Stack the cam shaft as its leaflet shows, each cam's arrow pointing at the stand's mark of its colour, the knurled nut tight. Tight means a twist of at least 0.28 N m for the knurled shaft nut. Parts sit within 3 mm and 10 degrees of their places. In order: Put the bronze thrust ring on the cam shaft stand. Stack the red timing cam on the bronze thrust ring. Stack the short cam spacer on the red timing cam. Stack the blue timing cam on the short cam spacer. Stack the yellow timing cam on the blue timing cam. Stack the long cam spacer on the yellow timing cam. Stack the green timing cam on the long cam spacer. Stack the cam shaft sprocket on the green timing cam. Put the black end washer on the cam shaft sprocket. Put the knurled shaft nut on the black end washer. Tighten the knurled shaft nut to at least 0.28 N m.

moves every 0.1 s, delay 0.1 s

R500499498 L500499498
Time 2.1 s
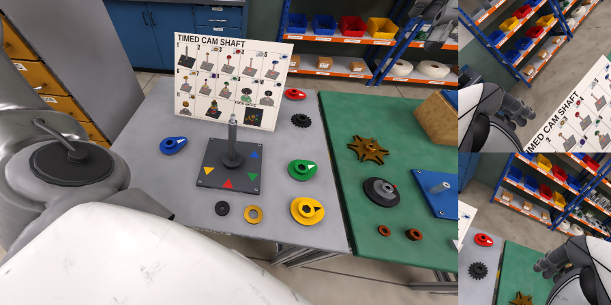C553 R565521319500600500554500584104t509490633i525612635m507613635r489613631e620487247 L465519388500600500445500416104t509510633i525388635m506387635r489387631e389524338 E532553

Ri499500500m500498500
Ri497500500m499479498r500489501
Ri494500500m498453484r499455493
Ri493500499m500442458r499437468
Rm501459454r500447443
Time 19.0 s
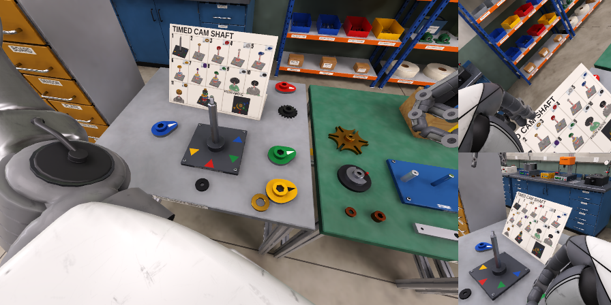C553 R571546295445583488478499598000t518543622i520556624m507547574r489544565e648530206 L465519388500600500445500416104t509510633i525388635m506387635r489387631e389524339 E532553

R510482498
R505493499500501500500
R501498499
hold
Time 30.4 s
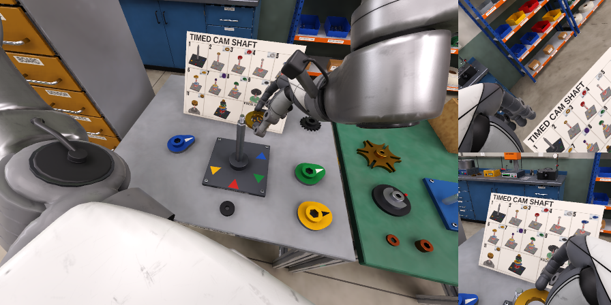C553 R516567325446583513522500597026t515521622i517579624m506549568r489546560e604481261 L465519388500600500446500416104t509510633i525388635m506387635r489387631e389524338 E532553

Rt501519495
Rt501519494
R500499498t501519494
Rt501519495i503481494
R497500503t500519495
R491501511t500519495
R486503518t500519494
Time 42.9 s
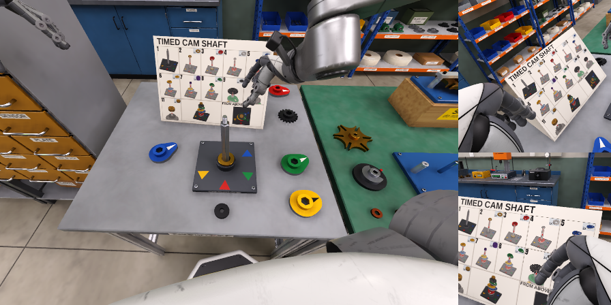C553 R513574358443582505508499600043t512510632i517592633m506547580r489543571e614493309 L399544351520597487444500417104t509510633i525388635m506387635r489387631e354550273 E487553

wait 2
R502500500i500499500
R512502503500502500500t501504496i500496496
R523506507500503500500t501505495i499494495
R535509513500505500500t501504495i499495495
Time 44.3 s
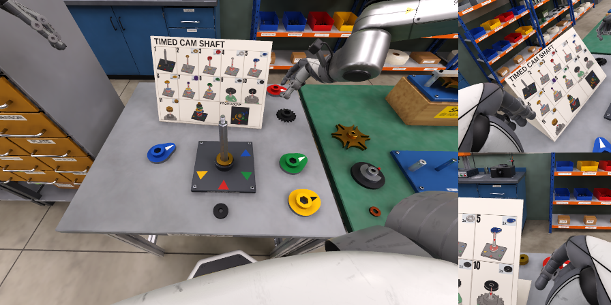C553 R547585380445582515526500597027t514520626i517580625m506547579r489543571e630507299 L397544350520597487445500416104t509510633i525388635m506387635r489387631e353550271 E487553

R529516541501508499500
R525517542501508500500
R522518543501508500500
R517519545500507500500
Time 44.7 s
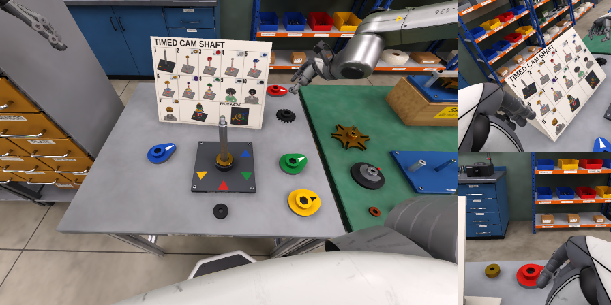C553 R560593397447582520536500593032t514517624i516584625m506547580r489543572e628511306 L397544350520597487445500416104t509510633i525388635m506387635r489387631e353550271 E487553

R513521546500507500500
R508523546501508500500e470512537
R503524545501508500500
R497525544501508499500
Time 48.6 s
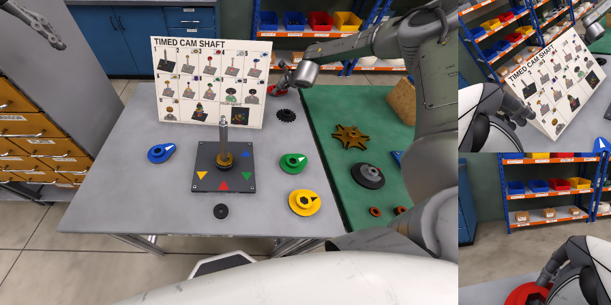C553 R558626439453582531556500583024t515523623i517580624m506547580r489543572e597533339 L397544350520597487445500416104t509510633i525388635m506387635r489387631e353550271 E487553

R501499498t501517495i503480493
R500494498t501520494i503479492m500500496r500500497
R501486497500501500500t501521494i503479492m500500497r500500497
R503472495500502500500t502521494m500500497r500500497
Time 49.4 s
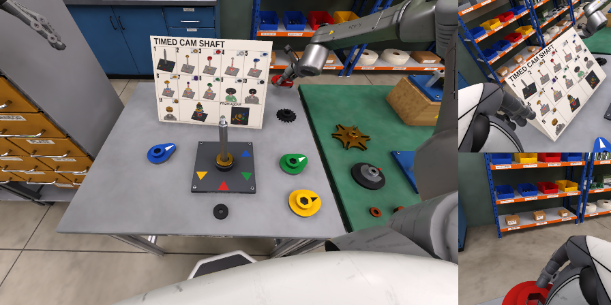C553 R561612436455583535562500579021t515524622i517577623m506547573r489544565e602523334 L397544350520597487445500416104t509510633i525388635m506387635r489387631e353550270 E487553

R510451468499514500500t501521494m500500497r500501497e512468480
R506453463499515500500t501521494m500501497e511471479
R503456460499515499500t501521494r500501499e510474480
R499458457499515499500t501521494m500501498r500502499e507477482
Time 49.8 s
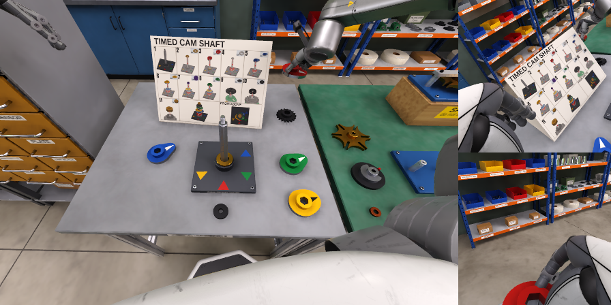C553 R566592424463582544577501564022t515524622i517577623m507547569r489545561e609509324 L397544350520597487445500417104t509510633i525388635m506387635r489387631e353550271 E487553

R495461454499515500500t501521494e502478485
R491465452499515500500t501521494
R487468451499515499500t501521494
R484472450499515499500t501521494
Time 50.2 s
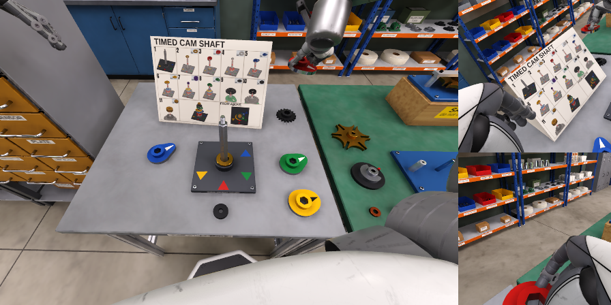C553 R564576404475582551590501543022t515524622i517577623m507548567r489547560e613500315 L397544350520597487445500417104t509510633i525388635m506387635r489387631e353550271 E487553

R480475449499515500500t501521494
R478478449499515500500t501521494e477480504
R476480449499515499500t501521494e470479507
R473483450499515499500t501521494i504479492e465480510
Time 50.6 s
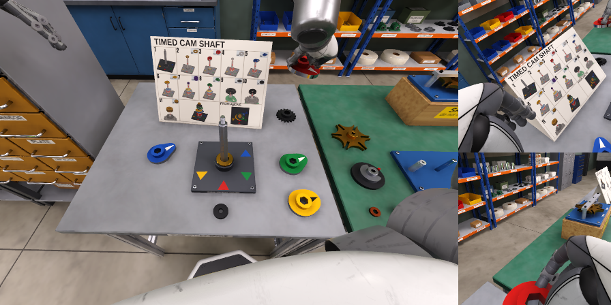C553 R556567383486582555597501523022t515525622i517577623m507548567r489547560e608492314 L397544350520597487445500417104t509510633i525388635m506387635r489387631e353550271 E487553

R471485450499515499500t501520494e461482512
R469487451499515499500t501521494e456482513
R467489452499515500500t501521494e451484513
R464492453499515500500t501521494e444480509
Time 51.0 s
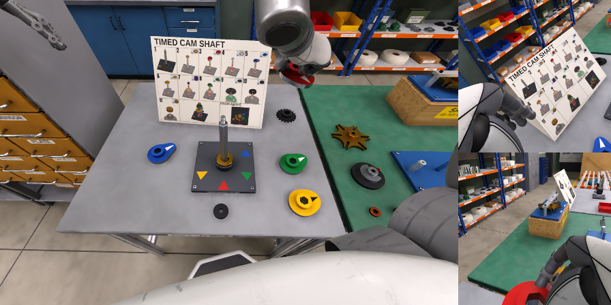C553 R544561364499582557600500502022t515525622i518577623m507548567r489547560e594484318 L397544350520597487445500417104t509510633i525388635m506387635r489387631e353550271 E487553

R463494454498515500500t501521494e439478503
R460496456498515500500t501521494e436483502
R458498459499515500500t501521494e433484496
R455500464499515500500t501521494e432489495
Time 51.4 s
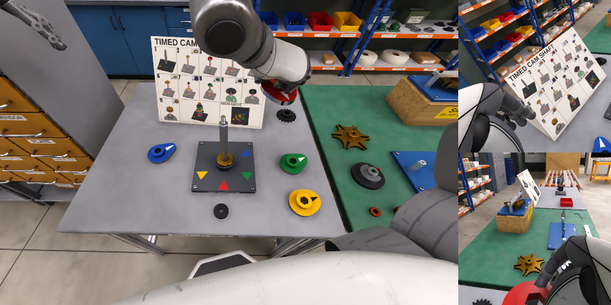C553 R531560348509582556598500483022t515525622i518577623m507548567r489547560e570476320 L397544350520597487445500417104t509510633i525388635m506387635r489387631e353550271 E487553

R452502469499515500500t501521494e436499498
R449506476499515501500t501520494e439510503
R450508484499514501500t501521494e444516504
R459508493499511501500t502521494e457516505
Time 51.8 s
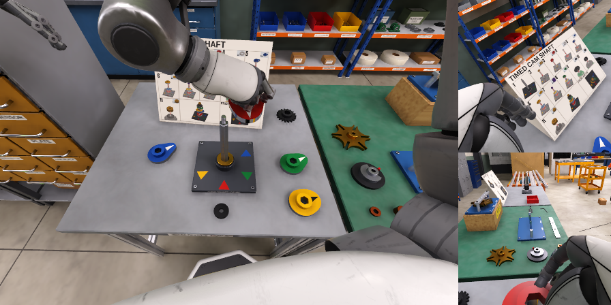C553 R508562335523582552591500459022t515524622i518577623m507548567r489547560e543474320 L397544350520597487445500416104t509510633i525388635m506387635r489387631e354550271 E487553

R472506500499508501500t502521494e471514505
R486502501t502521494e485509503
Rt502521494e495505502
R501498498500500501500t502521494
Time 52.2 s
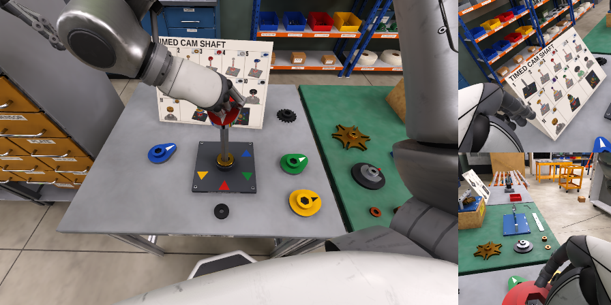C553 R498564335528583549587500450022t515524622i518577623m507548567r489547560e530479321 L398544350520597487445500416104t509510633i525388635m506387635r489387631e354550271 E487553

Rt502521494
R500499499499500501500t502521494
R500504500496499503500t502521494
R501511500493499504500t502521494
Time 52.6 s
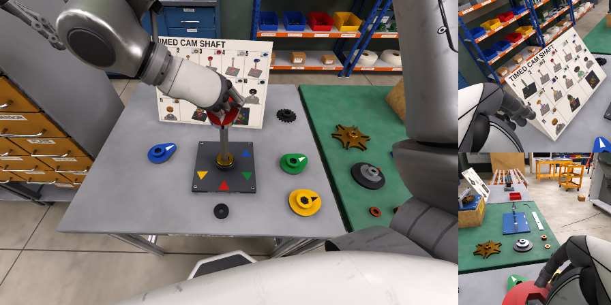C553 R498565335527583548587500450022t515525622i518577623m507548567r489547560e530479322 L398544350520597487445500416104t509510633i525388635m506387635r489387631e354550271 E487553

R502518500t502521494
R502522499498500501500t502521494
R501519498499500501500t502521494
R501514498t502521494e494509505
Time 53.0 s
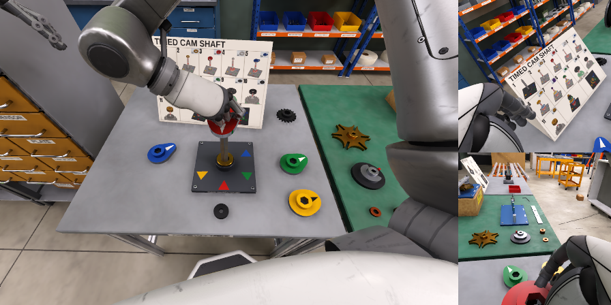C553 R498574335524587543587500451022t515525622i518577623m507548567r489547560e530484326 L398544350520597487445500416104t509510633i525388635m506387635r489387631e354550271 E487553

R501510498t502521494e493507503
R501509498t502520494e494507503
R501505499t502520494
Rt502520494
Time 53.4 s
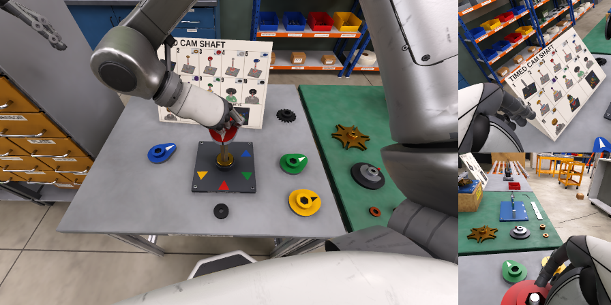C553 R498579335524587543587500451022t515525622i518578623m507548567r489547560e528487327 L398544350520597487445500416104t509510633i525388635m506387635r489387631e353550271 E487553

Rt502520494
Rt502520494
R500499499t502520494
R500507499t502520494
R501517499t502520494
R500530498t502520494
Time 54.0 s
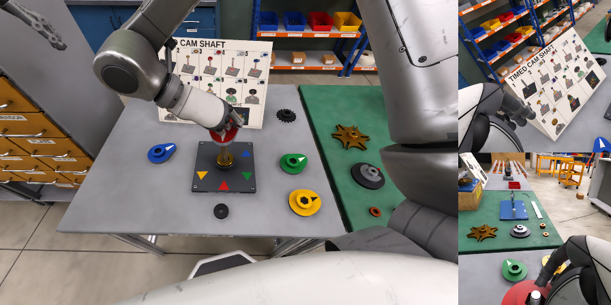C553 R498580335524587543587500451022t515525622i518578623m507548567r489547560e528488328 L397544350520597487445500417104t509510633i525388635m506387635r489387631e353550271 E487553

R500539498t502520494
R500542498500499500500t502520494
R500542498t502520495
R500541498t502520495e484530508
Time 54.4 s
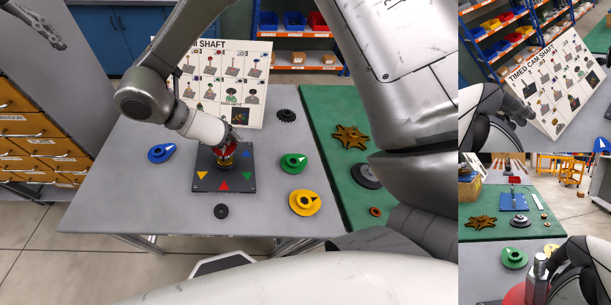C553 R498596335524587543587500451022t516525622i518578624m507548567r489547560e523498332 L397544350520597487445500416104t509510633i525388635m506387635r489387631e353550271 E487553

R501538498t502520495e485528506
R501528498t502520494
R501517498t502520494
R500507498t502520494
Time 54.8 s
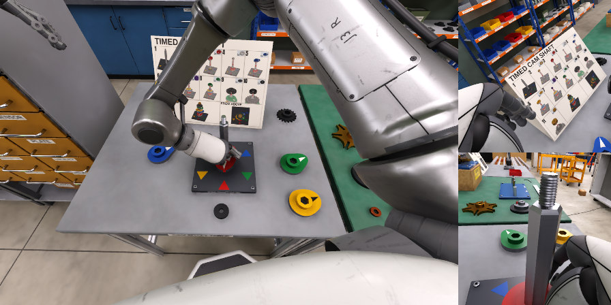C553 R498612335524587543587500452022t515525622i518578624m507548567r489547560e517509335 L398544350520597487445500416104t509510633i525388635m506387635r489387631e354550271 E487553

Rt502520494
Rt502520494
Rt502520494
R501499499t502515496i502484494
R501498499t500505499i500494499
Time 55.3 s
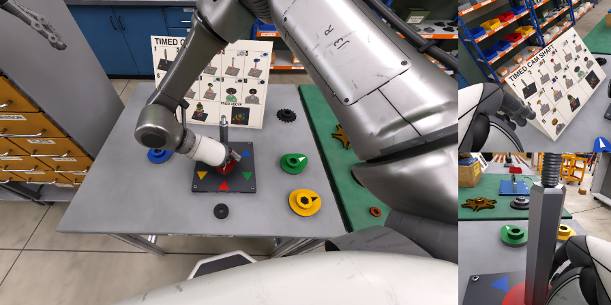C553 R498615335524587543588500452022t515525622i518578624m507548567r489547560e516511336 L398544350520597487445500416104t509510633i525388635m506387635r489387631e354550271 E487553

R500497498t500499500i500500501
R497494491i500501500
R493492483t500499500
R490489478t500499500i500500499
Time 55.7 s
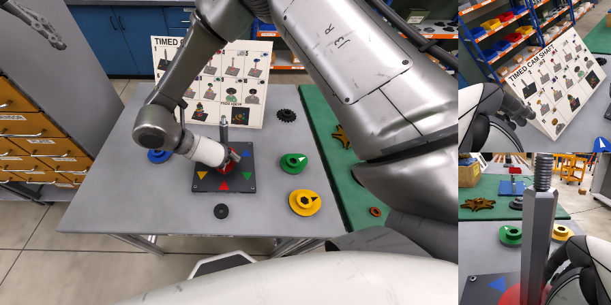C553 R497613333523587543588500452024t515524622i518579624m507548567r489547560e516510335 L398544350520597487445500416104t509510633i525388635m506387635r489387631e354550271 E487553

R490488476t499496500i499503500m500499504r500499503
R493486474501499500500t499494502i499506502m500499506r500497506
R499485473501498500500t499494502i499506503m500500507r500497507
R510479472501496499500t499496502m500500507r500498507
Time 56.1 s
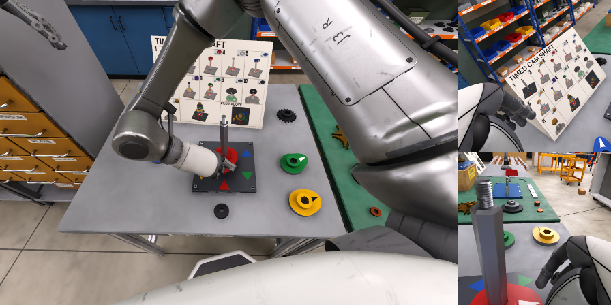C553 R493608323523587544588501453030t514519623i517584625m507547572r489545564e512507332 L398544350520597487445500417104t509510633i525388635m506387635r489387631e354550271 E487553

R523475474501493499500m500500506r500499505
R535473485502492499500m500499505
R543475499502492499500r500500502e527471497
R546479509502493499500m500500501e533474500
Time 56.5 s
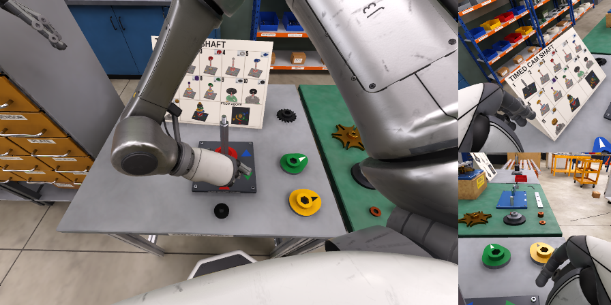C553 R503598315519585549593501462034t514516625i517586627m507547580r489543570e514498328 L398544350520597487445500416104t509510633i525388635m506387635r489387631e354550272 E487553

R546482515502493498500e537479503
R546487518502493498500e538484504
R544491518502494498500e536487503
R535497514502495499500
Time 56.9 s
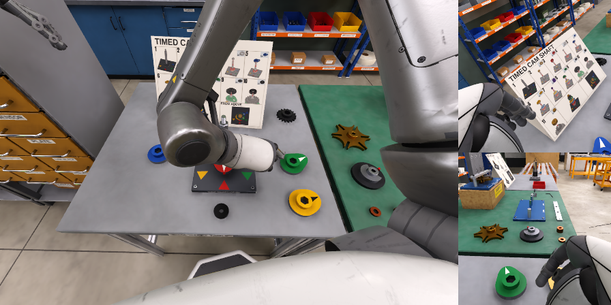C553 R521592321514584553596501473034t514516625i517586627m507547580r489543571e529488328 L398544350520597487445500416104t509510633i525388635m506387635r489387631e354550271 E487553

R525501509502496499500
R513502504
hold
hold
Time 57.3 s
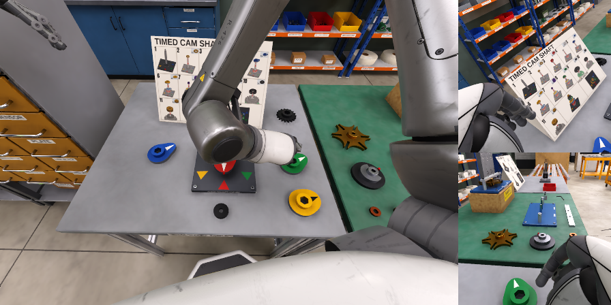C553 R529592324512583555597501477034t514516625i517586627m506547580r489543571e537486329 L397544350520597487445500417104t509510633i525388635m506387635r489387631e353550271 E487553

hold
hold
hold
R503500500
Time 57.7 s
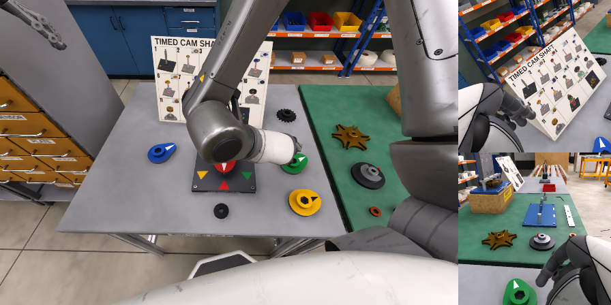C553 R530592324513582555597500477034t514516625i517586627m507547580r489543571e537486329 L397544350520597487445500416104t509510633i525388635m506387635r489387631e354550271 E487553

hold
R503500500
hold
hold
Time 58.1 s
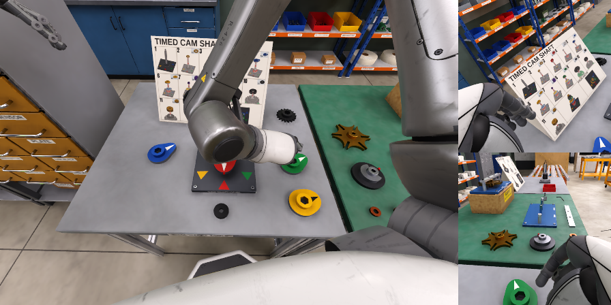C553 R530592325513582555597500477034t514516625i517586627m506547580r489543571e537486329 L397544350520597487445500416104t509510633i525388635m506387635r489387631e354550271 E487553

R501499499
B500501499
B501502492
B502504480
B503507469
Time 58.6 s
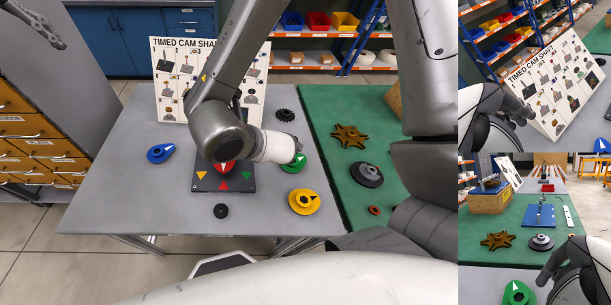C553 R530592325513582555597500477034t514516625i517586627m507547580r489543571e537486330 L397544350520597487445500416104t509510633i525388635m506387635r489387631e354550270 E487553

B504510459
B505512449
B505513440
B506515432
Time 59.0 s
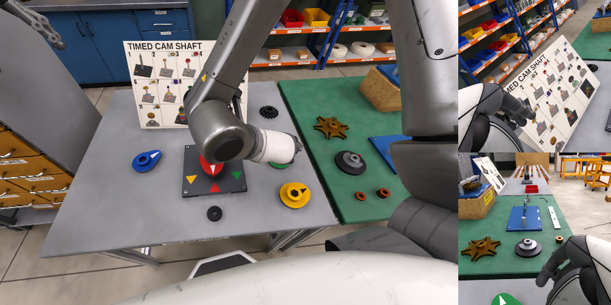C553 R530592325513582555597500477034t514516625i517586627m506547580r489543571e536486330 L397544350520597487445500416104t509510633i525388635m506387635r489387631e353550268 E487553

B507517426
B508518422
B508518420
B509518418
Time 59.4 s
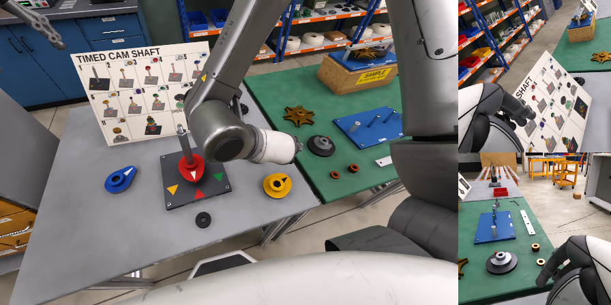C553 R530592325513582555597500477034t514516625i517586627m506547580r489543571e537486329 L397544350520597487445500417104t509510633i525388635m506387635r489387631e354550272 E487553

B509518418
B508518421
B507517425
B507516430
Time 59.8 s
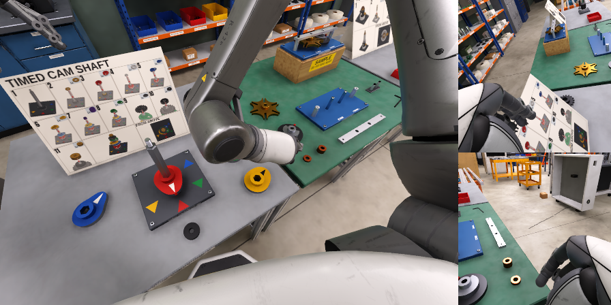C553 R530592325513582555597500477034t514516625i517586627m507547580r489543571e538486329 L398544350520597487445500417104t509510633i525388635m506387635r489387631e354550271 E487553

B506514436
B505512444
B504510454
B504509464
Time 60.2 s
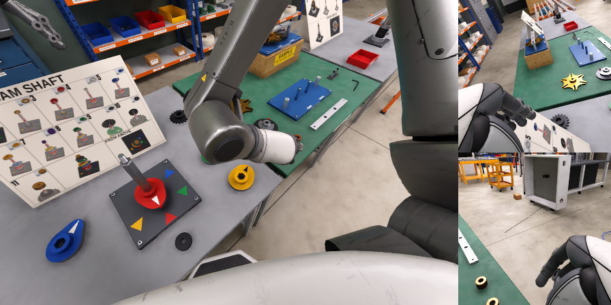C553 R530592325513582555597500477034t514516625i517586627m506547580r489543571e538486329 L398544350520597487445500417104t509510633i525388635m506387635r489387631e354550271 E487553

B503506475
B501503486
hold
hold
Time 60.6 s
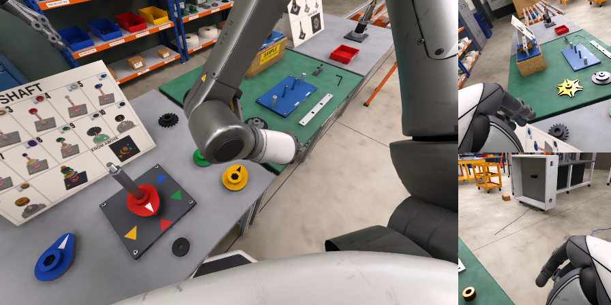C553 R530592325513582555597500477034t514516625i517586627m507547580r489543571e538486329 L398544350520597487445500417104t509510633i525388635m506387635r489387631e354550271 E487553

hold
hold
hold
E508500
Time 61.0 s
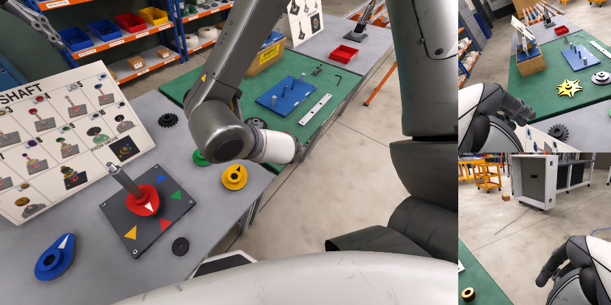C553 R530592325513582555597500477034t514516625i517586627m507547580r489543571e537486329 L397544350520597487445500416104t509510633i525388635m506387635r489387631e354550271 E487553

E532500
E565500
E595500
E611500
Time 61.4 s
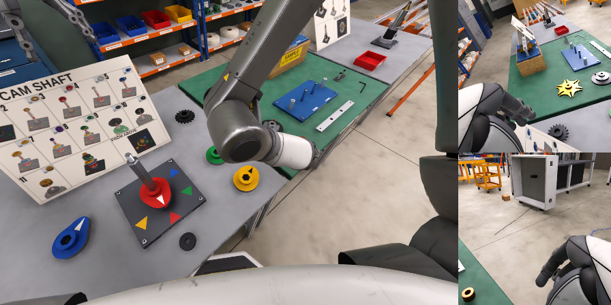C553 R544592319521582553593500462034t514516625i517586627m506547580r489543571e552486322 L416544364518597484433500426104t509510633i525388635m506387635r489387631e361550293 E495553

E607500
E583500
hold
hold
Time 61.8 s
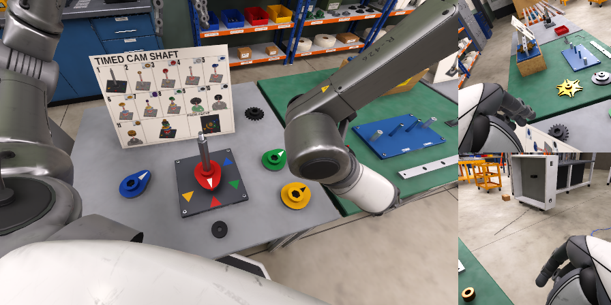C553 R575592293541582539569500428034t514516625i517586627m507547580r489543571e583486293 L477544387510597478408500460104t509510633i525388635m506387635r489387631e398550344 E520553

hold
hold
hold
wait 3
Li498500500m499513500r500505501
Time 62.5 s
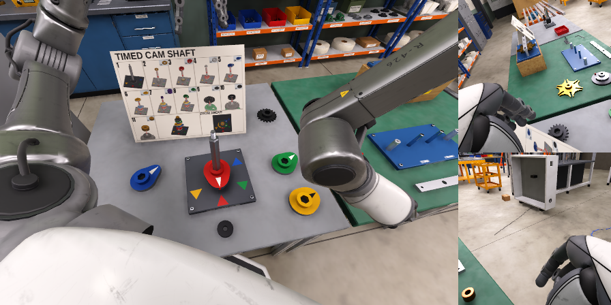C553 R578592289543582537566500425034t514516625i517586627m506547580r489543571e586486289 L485544388509597477407500464104t509510633i525388635m506387635r489387631e403550349 E522553

Li495500500m498542489r499529498
Li493500500m499560463r499563474
Li494500500m501548448r501561447
Lm502522459r505533448
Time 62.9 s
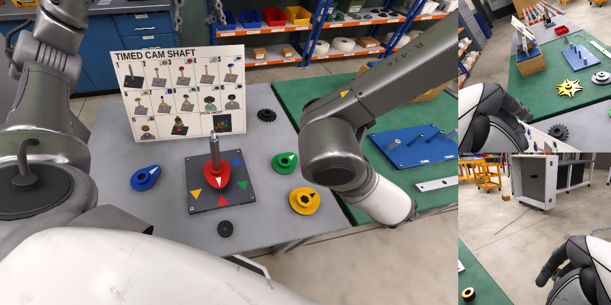C553 R578592289543582537566500425034t514516625i517586627m506547580r489543571e586486289 L485544388509597477407500464079t509510633i519388635m505442611r484439618e403550349 E522553

Lm501504481r502506469
Lm501500495r499501491
Lr500501495
hold
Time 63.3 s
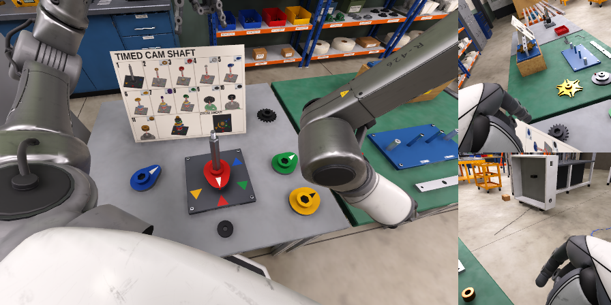C553 R578592289543582537566500425034t514516625i517586627m507547580r489543571e586486289 L485544388509597477407500464074t509510633i517388634m507453581r489456575e403550349 E522553

L497499501500499500500t501495501i500507501
L490501509499498500500t501492501i499511501
L480503519498496499500t502490501i500512501
L471505529497493499500t502490500i500511500
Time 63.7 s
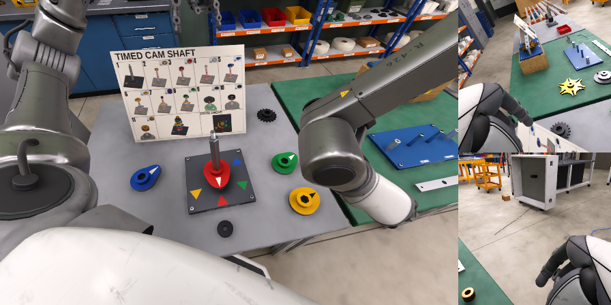C553 R578592289542582537566500425034t514516625i517586627m507547580r489543571e586486289 L482545391509597476407500462063t510504634i516397635m507453581r489457572e402550349 E522553

L465506535497491498500t502491499i500510496
L463507536497491498500t502491497i500511493
L462508536497491499500t502491493i500510490
L462508536497491499500t503490491i500504495
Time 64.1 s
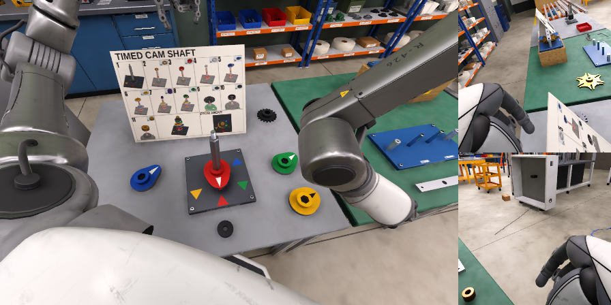C553 R578592289543582537566500425034t514516625i517586627m507547580r489543571e586486289 L470547404515595473412501453045t512493633i516410632m507453581r489457572e400550347 E522553

L462509535498492499500t501496495i500503496
L462510534498492498500t501496496
L461512533498491498500t500498501i500502500m500500499
L460515532498491498500t500493500i500507499m500500497r500500498
